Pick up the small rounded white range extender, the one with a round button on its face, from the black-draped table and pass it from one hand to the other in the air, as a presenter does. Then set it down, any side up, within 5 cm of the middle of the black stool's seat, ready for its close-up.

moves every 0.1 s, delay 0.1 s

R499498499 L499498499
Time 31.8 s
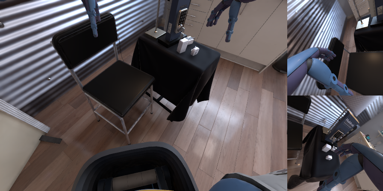C555 R579561379500600500481500598116t515473639i523611642m506611642r489611637e672494270 L451559378500600500519500402116t515527639i523389642m506389642r490388637e346540306

hold
Lr500512501
Lr499551491
R500498498 Li501500500r500573464
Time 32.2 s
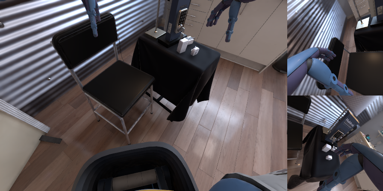C555 R579561379500600500481500598116t515473639i523611642m506611642r489611637e672494270 L451559378500600500519500402116t515527639i523389642m506389642r490391638e346540306

Lr502562437
Lr502529444
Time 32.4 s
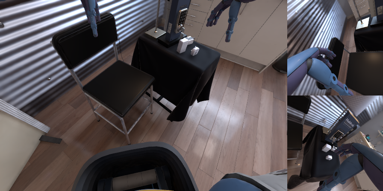C555 R579561379500600500481500598116t515473639i523611642m506611642r489611637e672494270 L451559378500600500519500402116t515527639i523389642m506389642r489439627e346540306

R499498499 Lr502506469
hold
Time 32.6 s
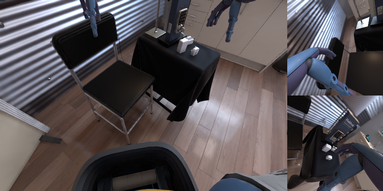C555 R579561379500600500481500598116t515473639i523611642m506611642r489611637e672494270 L451559378500600500519500402116t515527639i524389642m506389642r490467589e346540306

hold
Lr500500499
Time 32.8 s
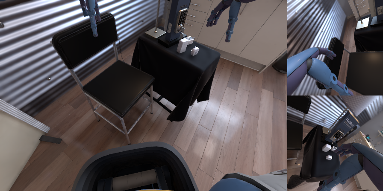C555 R579561379500600500481500598116t515473639i523611642m506611642r489611637e672494270 L451559378500600500519500402116t515527639i524389642m506389642r492468571e346540306

Rr500488501
Rr499450491
Ri501500500r500427464
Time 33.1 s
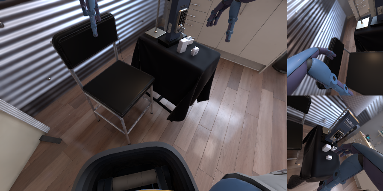C555 R579561379500600500481500598116t515473639i523611642m506611642r489604638e672494270 L451559378500600500519500402116t515527639i524389642m506389642r491468571e346540306

Rr502437437
Rr502470444
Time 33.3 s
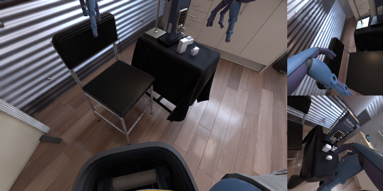C555 R579561379500600500481500598116t515473639i524611642m506611642r489547616e672494270 L451559378500600500519500402116t515527639i524389642m506389642r491468571e346540306

hold
Rr501500491
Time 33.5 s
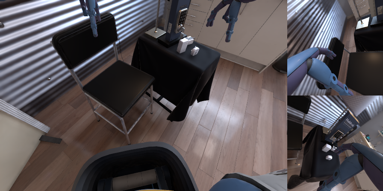C555 R579561379500600500481500598116t515473639i524611642m506611642r491531575e672494270 L451559378500600500519500402116t515527639i524389642m506389642r491468571e346540306

hold
R500499499501501501500t500503501i500496500m500496500 L501499499500501500500t500496501i500504500m500504500
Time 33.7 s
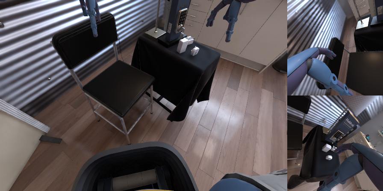C555 R579561379500600500481500598116t515473639i524611642m506611642r491531571e672494270 L451559378500600500519500402116t515527639i524389642m506389642r491468571e346540306

R501500500501502502500t500507502i500493500m500493500 L503499500501503500500t500493502i500507500m500507500
R503503502502504503500t500510502i500490500m500490500 L507498502501507499500t500490502i500510500m500510500
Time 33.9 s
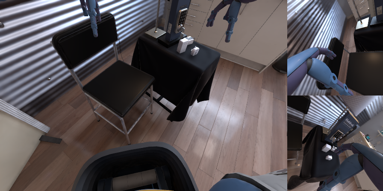C555 R579561379499600500482499598116t515474639i524608642m506609642r491531571e673495270 L452559378500600500518500402116t515526639i524392642m506391642r491468571e347540306

R504506504504507505500t500511502i500490500m500489500 L512497504501511499500t500489502i500510500m500511500
R506510505506510507500t500510504i500489500m500489500 L515498506502514498500t500491503i500511500m500511500
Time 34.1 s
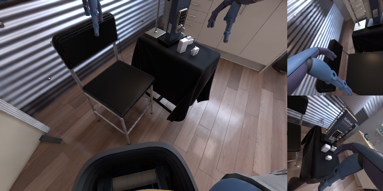C555 R580562380496600502486498599107t515480640i524602642m506602642r491531571e674496270 L454559379500600501512500401107t515520640i524398642m506398642r491468571e347541306

R508512506506512509500t500510502i500489500m500489500 L518498508502516498500t500490502i500511500m500511500
R508513506507512510500t500509500i500489500m500489500 L519497509502518498500t500489500i500511500m500511500
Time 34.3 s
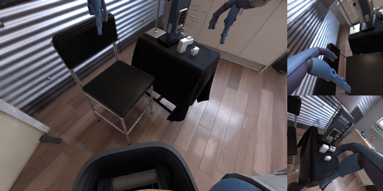C555 R581565382491599507494493600093t515487643i524595642m506595642r491531571e676501269 L457559380502600502501502400093t515513643i524405642m506405642r491468571e348542307

R508514507507512510500t500505497i500495500m500495500 L520496509502518498500t500489499i500511500m500511500
R508514507507512509500t500501498i500495500m500495500 L520497508502518498500i500511500m500511500e507507507
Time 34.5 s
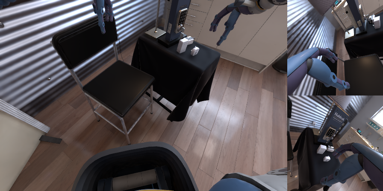C555 R583568384484598513503488599080t515494643i524588642m506588642r491531571e679509268 L462558383503600503488503401078t515505643i524412642m506412642r491468571e349543309

R508513506507513509500i500497500m500496500 L520498508502518498500i500511500m500511500
R508513506507513510500t500503498i500497500 L519497508503518498500t500497498i500511500m500511500
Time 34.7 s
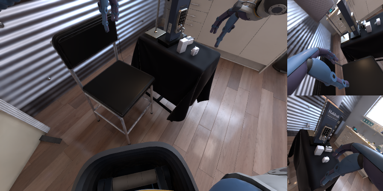C555 R584571386479596519513484598080t515492642i524586642m506587642r491531571e682518268 L466558385504600503475504403070t515504646i524419642m506419642r491468571e350545310

R509514506507512510500t500503500e508549499 L520498508503518498500t500495498i500505500m500505500
R508514506507512509500t500504501e504528498 L520497509502518497500t500496500i500505500m500505500
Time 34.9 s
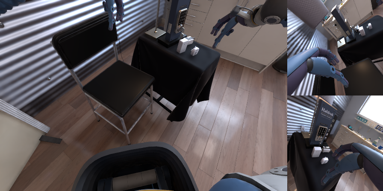C555 R586574388473593526524480595076t515494641i524584642m506584642r491531571e684529267 L471558387506600505462506408060t515501643i524426642m506426642r491468571e352546312

R507513506507512509500t500501500i500499500 L519497509502518497500t500493501i500503500m500503500
R506514506506512509500t500507502i500496500m500496500r500501498 L519497508502518498500t500491501i500503500
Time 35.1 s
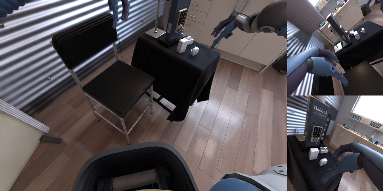C555 R587577390470590533533478592073t515496642i524584642m506584642r491531571e685535266 L475558389508600505450508414056t515498643i524428642m506428642r491468571e354548314

R507514506506512510500t500501500i500499500m501500500r500500499 L520497508502519498500t500498500i500501500
R508514506507513510500t500503501i500499500m500499500 L520498509502519498500t500487502i499507498m500507498r500500498
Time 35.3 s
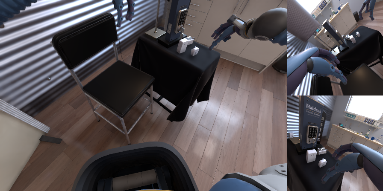C555 R588581392467586539543476587068t515499643i524582642m506582642r491532570e686535265 L480557391510599505439510421048t515492644i524430642m506429642r491468571e357550316

R508514506507513510500t500499500i500502500m500502500r500500501 L520498509502518498500t500499500i500501500m500501500r500501500
R507515507507513510500 L520497509502518498500t500496500i500499500r500500501
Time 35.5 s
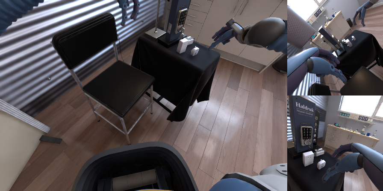C555 R590584394465581547552476582068t515499643i524582642m506583642r491531570e686535265 L484557393512599505429512430040t515488645i523433641m506433641r491468570e360552318

R507514507507513509500 L520497508502518498500r500500501e521508514
R506514507507512509500m500501500 L520498509502518498500e522508514
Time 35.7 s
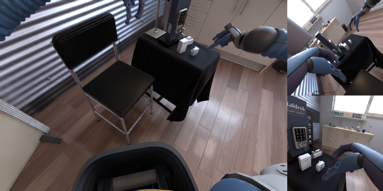C555 R592587397463576554561476575070t515499643i524583642m506583642r491532571e686538266 L489557395513599504421513441042t515488644i524431642m506431642r491469571e364554321

R506514506507512510500 L520497509502518498500
R505514507507513510500 L520497509502518498500
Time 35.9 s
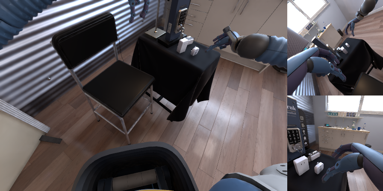C555 R593590399463571561569477568070t515498643i524584642m506584642r491532571e686542267 L493557397515599504414515452042t515487644i524430642m506431642r491469571e368555324

R503516508506513510500 L519497508502518498500
R500517509506513509500 L520497509502518498500
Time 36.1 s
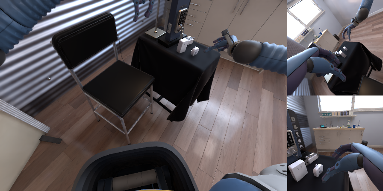C555 R594593401464565567577480560070t515498643i524584642m506584642r491532571e686547268 L497556399517599503408517464042t515487644i524430642m506431642r491469571e373557327

R496518510507512509500 L520498509502518498500
R493518511507511509500 L519497508502517498500
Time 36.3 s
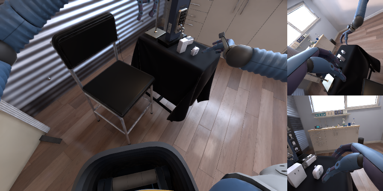C555 R594597403466559573583483552070t515498643i524584642m506584642r491532571e685556271 L502556401519598502405519477042t515487644i524430642m506431642r491469571e379559330

R491516511506510508500 L516497507502515499500
R492512508504509506500 L512497505502511499500
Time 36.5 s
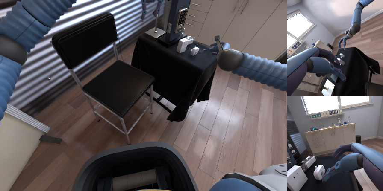C555 R593601406468554578588486545070t515498643i524584642m506584642r491532571e683568274 L506556403520598501403520489042t515487644i524430642m506431642r491469571e385560332

R494507505503506504500 L508497502501507499500e516499506
R496503502502503502500 L504498500501504499500
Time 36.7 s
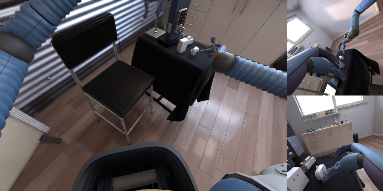C555 R592603408471550581591489539070t515498643i524584642m506584642r491532571e680579277 L508556404521598500402521496042t515487644i524430642m506431642r491469571e390561334

hold
R499499499
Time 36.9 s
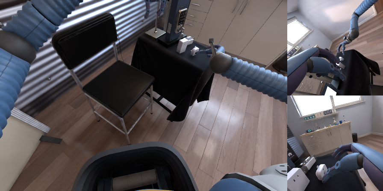C555 R591604408472549582592490538070t515498643i524584642m506584642r491532571e678583278 L509556405521598500402521499042t515487644i524430642m506431642r491469571e391560335

hold
L499498499
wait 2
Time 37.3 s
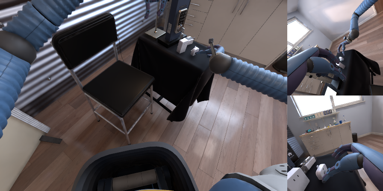C555 R591604409472549582592490538070t515498643i524584642m506584642r491532571e678583278 L509556405521598500402521499042t515487644i524430642m506431642r491469571e392561335

R499497499 L499497498
R499495498 L498496498
L498496498
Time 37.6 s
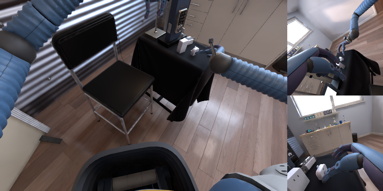C555 R591604409472549582592490538070t515498643i524584642m506584642r491532571e678583278 L509556405521598500402521499042t515487644i524430642m506431642r491469571e392561335

hold
hold
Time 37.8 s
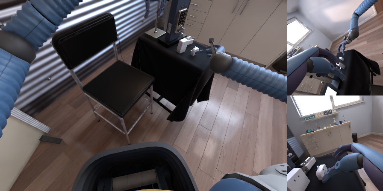C555 R591603408472549582592489538070t515498643i524584642m506584642r491532571e678583278 L509555404521598500402521499042t515487644i524430642m506431642r491469571e391560335

R496500502
R493503505
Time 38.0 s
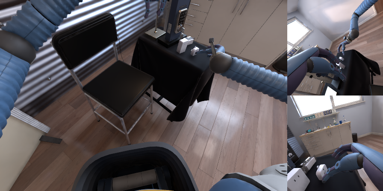C555 R591604408472549582592489538070t515498643i524584642m506584642r491532571e678583278 L509555404521598500402521499042t515487644i524430642m506431642r491469571e391560335

R489507509
R487509513
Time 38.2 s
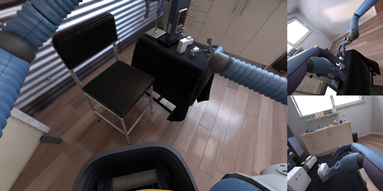C555 R589605410472549582592489538070t515498643i524584642m506584642r491532571e677586279 L509555405521598500402521499042t515487644i524430642m506431642r491469571e391560335

R486512516
R486513516e485527514
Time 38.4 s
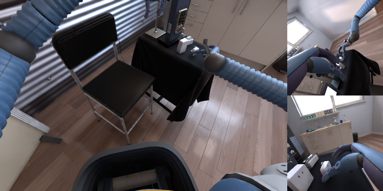C555 R587608413472549582592490538070t515498643i524584642m506584642r491532571e674592282 L509555404521598500402521499042t515487644i524430642m506431642r491469571e391560335

R489510513501499500500
R492506510t500500499i500498500m500498500
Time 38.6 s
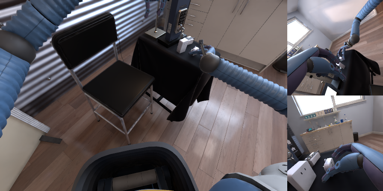C555 R584611417471549582592490538070t515498643i524584642m506584642r491532571e671597285 L509555404521598500402521499042t515487644i524430642m506431642r491469571e391560335

R495503506t500503500i500495500m500495500
R497501503t500507501i500491500m500491500
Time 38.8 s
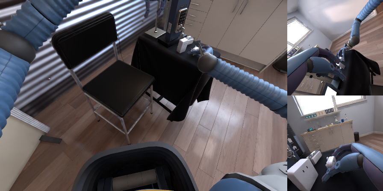C555 R583612418471549582592489539070t515498643i524583642m506584642r491532571e669600286 L509555404521598500402521499042t515487644i524430642m506431642r491469571e392560335

Rt500510501i500490500m500490500
Rt500511501i500495500m500494500
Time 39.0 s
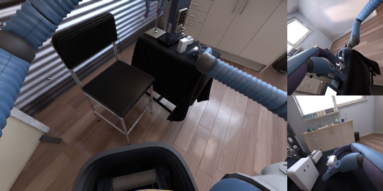C555 R582613419471549582592489539063t515501643i524579642m506579642r491532571e668601287 L509555404521598500402521499042t515487644i524430642m506431642r491469571e391560335

R499498499t499500500i500499500m500499500
Rt500507502i499494499m500494498r500500498
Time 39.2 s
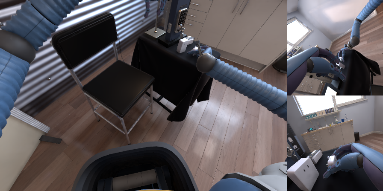C555 R582613419471549582592489539055t515507644i524576643m506576643r491532571e668601287 L509555404521598500402521499042t515487644i524430642m506431642r491469571e391560335

Rt500517502i498488497m500488496r500500496
Rt501527502i498486496m500486495
